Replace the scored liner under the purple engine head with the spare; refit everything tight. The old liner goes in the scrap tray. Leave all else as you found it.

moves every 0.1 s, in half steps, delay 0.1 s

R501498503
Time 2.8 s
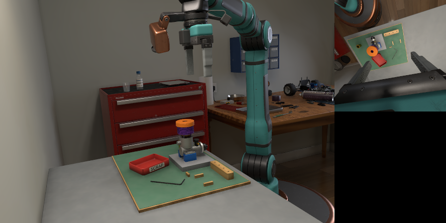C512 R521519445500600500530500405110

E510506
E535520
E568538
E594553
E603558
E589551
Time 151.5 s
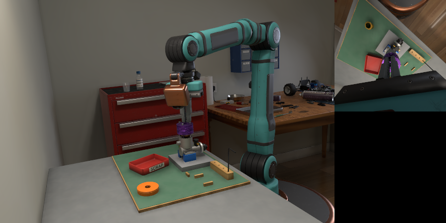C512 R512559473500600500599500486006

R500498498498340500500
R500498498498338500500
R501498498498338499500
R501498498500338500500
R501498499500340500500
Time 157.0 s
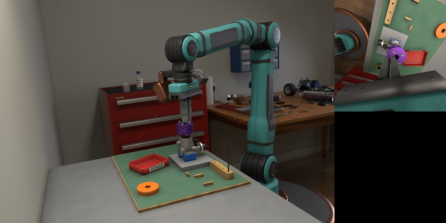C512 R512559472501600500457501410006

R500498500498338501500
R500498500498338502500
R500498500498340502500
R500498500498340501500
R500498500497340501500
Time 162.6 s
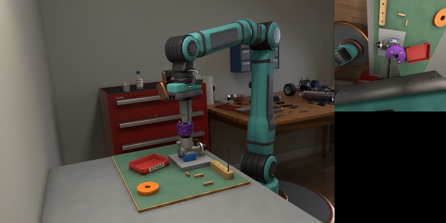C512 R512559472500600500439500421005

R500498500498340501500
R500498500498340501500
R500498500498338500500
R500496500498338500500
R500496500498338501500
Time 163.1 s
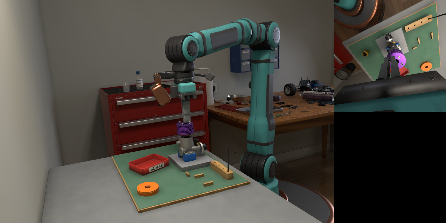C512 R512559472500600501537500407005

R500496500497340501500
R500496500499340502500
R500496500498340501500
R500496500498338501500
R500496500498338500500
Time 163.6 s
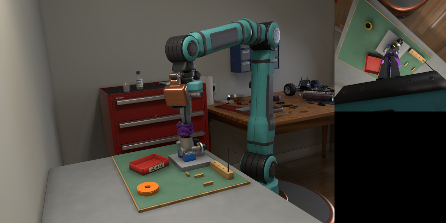C512 R512559473500600500599500485005

R502496500500338500500
R502498500500340500500
R502498501500340500500
R502498501500340500500
R501498501500338500500
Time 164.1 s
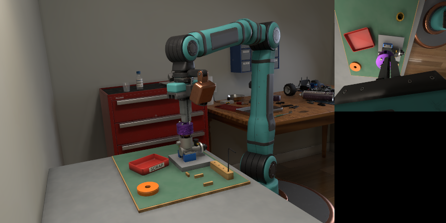C512 R512559472500600500562500578005

R501496502500338500500
R503496501500338500500
R502496500500346500500
R502496500500386500500
R502494501500432500500
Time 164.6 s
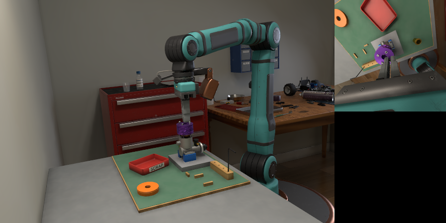C512 R512559472500600500465501594005

R502492501
hold
R501496503500496500500
hold
hold
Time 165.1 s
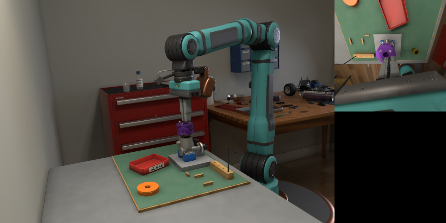C512 R512558472500600500447500585005

hold
R502500501
R502504501502500501510
R502504501502500501506
R502500501500502500500
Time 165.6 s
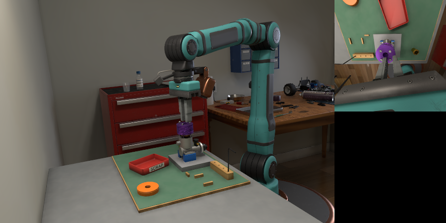C512 R512559472500600500446500584011

R502482501500510500500
R502466501500526500500
R501462498500558500500
R499468497499592502500
R498476495499620502500
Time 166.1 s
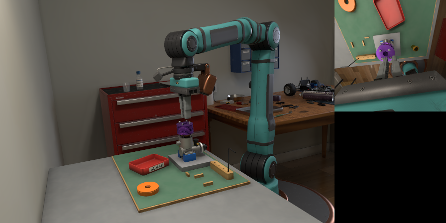C512 R512554472500600500467500594011

R499484496500634500500
R499488496500640500500
R498492494500642500500
R499494494500644500500
R498496494498644501500
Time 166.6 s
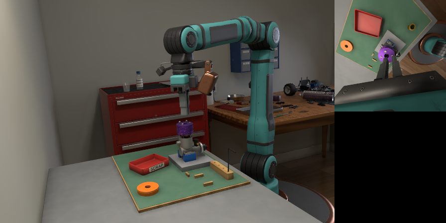C512 R511552471500600501552499585011

R499498494498644501500
R499498496499642501500
R499498494500642500500
R498498495500642500500
R499500496500644500500
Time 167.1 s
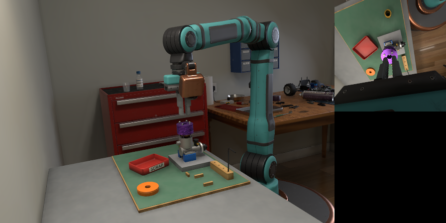C512 R511552469500600500600500509011

R499500494500644500500
R499500494500644500500
R498500494500642500500
R498500496500642500500
R499500496500642503500
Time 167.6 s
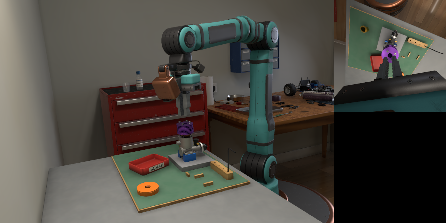C512 R510553468501600500567500426011

R498500496500644503500
R499502495500644500500
R498502495500644500500
R499502496500642500500
R500500494500642500500
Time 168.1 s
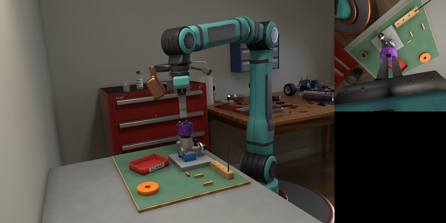C512 R509553467500600500480500402011

R499500494500642500500
R498500494500644500500
R497502495500644500500
R499502496500644500500
R499502494500642500500
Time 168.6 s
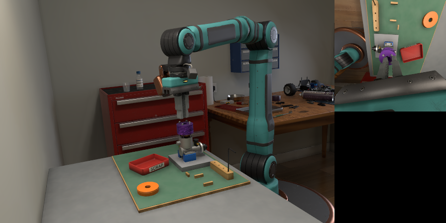C512 R509554466500600500410500457011

R498502495500642500500
R497502495500636500500
R498500496500618500500
R500500498500592500500
R500498500500560500500
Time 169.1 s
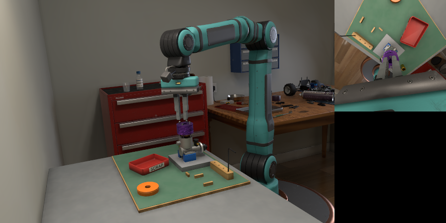C512 R508555464500600500407500538011

hold
hold
hold
hold
R503498501
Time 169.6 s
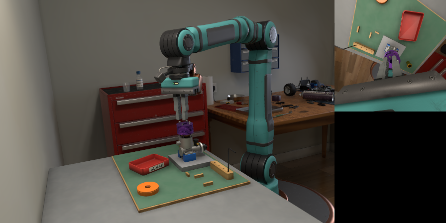C512 R508555464500600500414500550011

R503500501
R503508501
R501516502
R501522502
R501524502
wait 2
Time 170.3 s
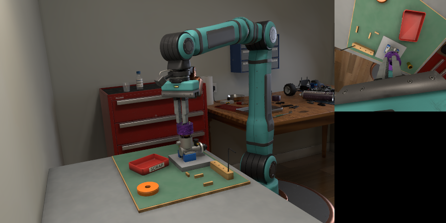C512 R508558464500600500414500550011

R501502502
hold
R501498502500500500489
hold
hold
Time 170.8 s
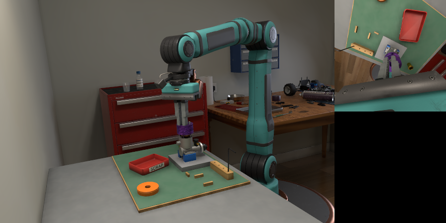C512 R508559464500600500414500550006

hold
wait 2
R501498502500454500500
R501498502500408500500
R503498501500366500500
R503498501500350500500
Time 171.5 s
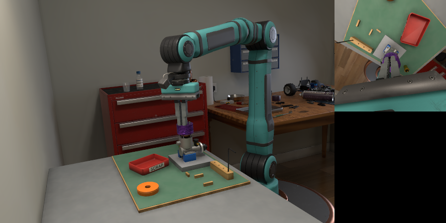C512 R508559464500600500402500518006

R502498502500344500500
R502498502498340500500
R502498502498340500500
R501498503500340500500
R499498502499340502500
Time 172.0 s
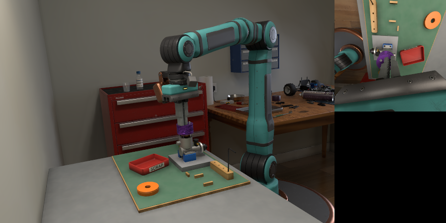C512 R509559464500600500433500426006

R500498500499340501500
R500498500498338501500
R500498500498338501500
R500498500498338500500
R500498500498340500500
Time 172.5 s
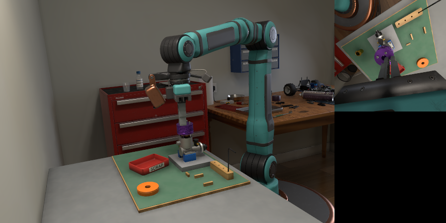C512 R509559465500600500531500405006

R500498500497340501500
R500498500497340501500
R500498500499340501500
R499498498498340501500
R501498497498340501500
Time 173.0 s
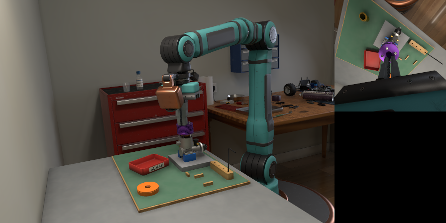C512 R508559465500600500598500478006

R502498498498340500500
R502498498500338500500
R502498498500338500500
R503498499500338500500
R501498498498340499500
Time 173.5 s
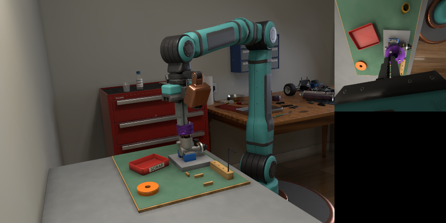C512 R508559465500600500568500573006

R501498499499340499500
R502498499499340498500
R502498499500340500500
R502498500500346500500
R502498500500386500500
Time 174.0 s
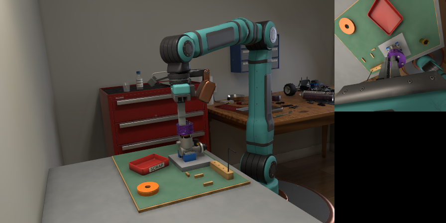C512 R508559464500600500472500596006

R502498501500438500510
R502498501500516500506
R502498501500580500500
R503498502500626500500
R502498501500648500500
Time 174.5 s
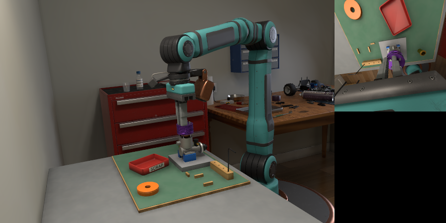C512 R508559464500600500476500597012

R501498502500656500500
R502498502500660500500
R502498502500660500500
R503498501500662500500
R501498502500660500500
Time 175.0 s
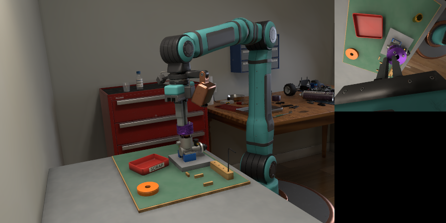C512 R508559464500600500570500571012

R501498501499660501500
R501496503499660502500
R501496503499662502500
R502496502500662500500
R502498502500662500500
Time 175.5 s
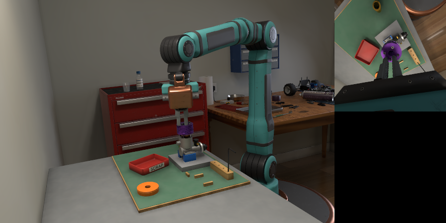C512 R508559464500600500597500475012

R502498501500660500500
R501498502500660500500
R501498502500660500500
R502498501500660500500
R502498501500660500500
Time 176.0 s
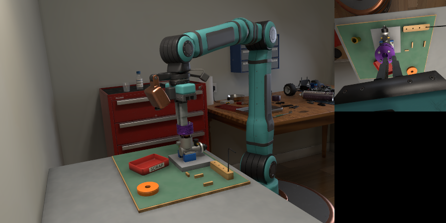C512 R508559464501600500528500404012

R501498502500660500500
R502498502500660500500
R502498502500660500500
R503498501500660500500
R501498502500662500500
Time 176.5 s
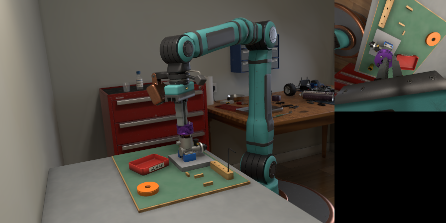C512 R508559464500600499431500427012

R501498501500662500500
R501498503501662498500
R501498503501660498500
R502498502500652498500
R502496502500614500500
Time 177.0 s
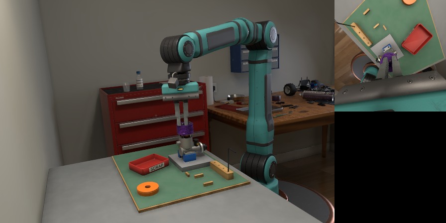C512 R508559464500600500403500522012

hold
R501496502500532500500
R501498502
hold
R501498502500500500500
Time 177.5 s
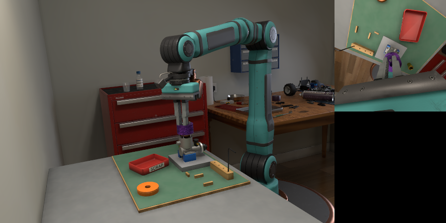C512 R508559464500600500414500551012

R501498502500492500489
R501498502500452500500
R501498502500408500500
R501498502500370500500
R503498501500350500500
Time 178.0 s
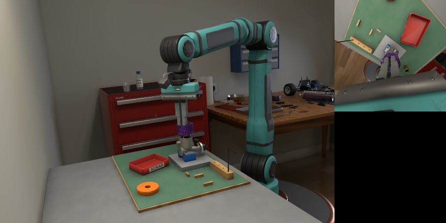C512 R508559464500600500402500518006

R502498502500344500500
R502498502500342502500
R502498502500340502500
R502498501499340502500
R502498501499338502500
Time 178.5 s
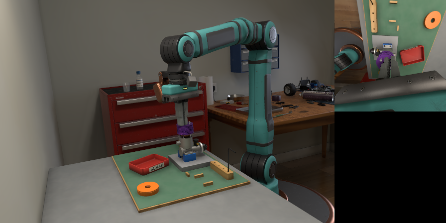C512 R509559464500600500433500426006

R500498500499340501500
R500498500498340501500
R500498500498340501500
R500498500498340500500
R500498500498338500500
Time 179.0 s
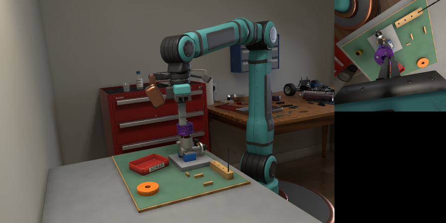C512 R509559464500600500530500405006

R500498500498338499500
R500498500498338499500
R500498500500340500500
R500498500498340501500
R502498499498340501500
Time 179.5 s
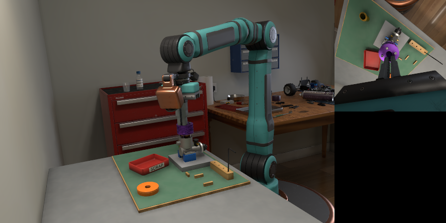C512 R508559465500600501598500478006

R502498500498340500500
R502498500500340500500
R502498498500340500500
R503498499500340500500
R503498500500340500500
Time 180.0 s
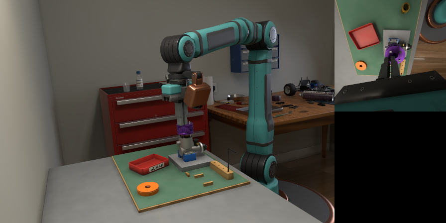C512 R508559465499600500568500573006

R501498499499338499500
R502498499500338500500
R502498499500338500500
R502498500500348500500
R502498500500386500500
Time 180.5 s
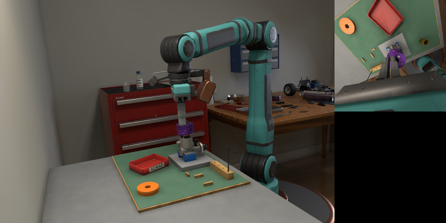C512 R508559464500600500471500596006

R502498501500440500510
R502498501500516500506
R502498501500580500500
R502498501500626500500
R501498503500648500500
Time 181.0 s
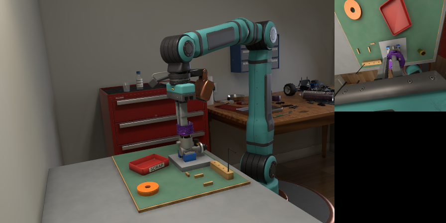C512 R508559464500600500476500597012

R501498502500656500500
R502498502500660500500
R502498502500660500500
R503498501500660500500
R501498502498660501500
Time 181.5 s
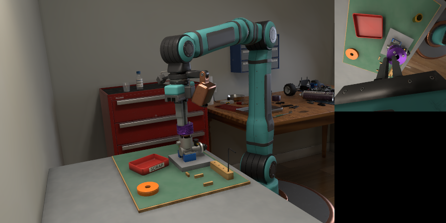C512 R508559464500600501570500571012

R501498501499662501500
R501498503499662502500
R501498503498662499500
R502498502498660500500
R502498502500660500500
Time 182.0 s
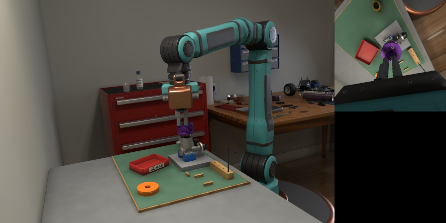C512 R508559464500600500597500475012

R502496501500660500500
R501496502500660500500
R501496502500660500500
R502498501500660500500
R502498501500660500500
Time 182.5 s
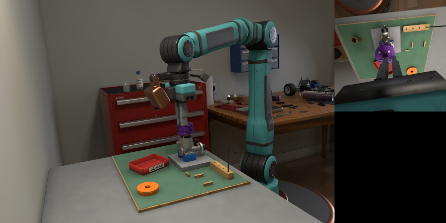C512 R508559464500600500528500404012

R501498502500660500500
R502498502500662500500
R502498502500662500500
R503498501500662500500
R501498502502660499500
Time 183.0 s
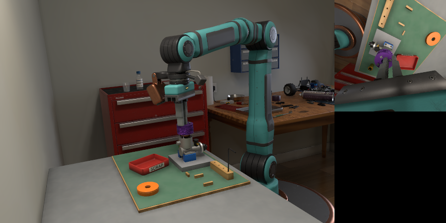C512 R508559464500600499431500428012

R501498501501660499500
R501498503501660498500
R501498503500660500500
R502496502500652500500
R502496502500614500500
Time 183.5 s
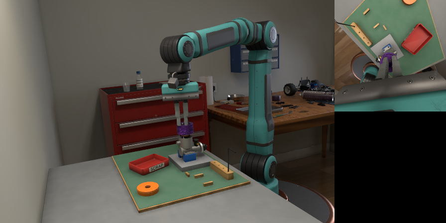C512 R508559464500600500402500522012

R502498502500570500500
R501498502
hold
hold
hold
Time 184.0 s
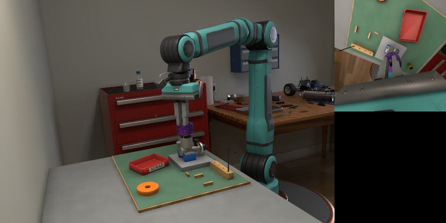C512 R508559464500600500414500551012

hold
R501498502500454500489
R501498502500406500500
R503498501500366500500
R503498501500348500500
R502498502500342500500
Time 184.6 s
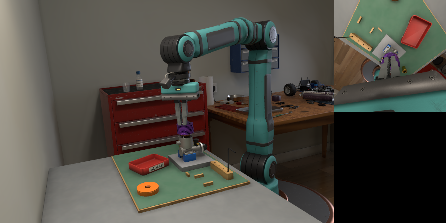C512 R508559464500600500400500509006

R502498502500340500500
R502498502500340500500
R502498501499340502500
R502498501499340502500
R501498501499340501500
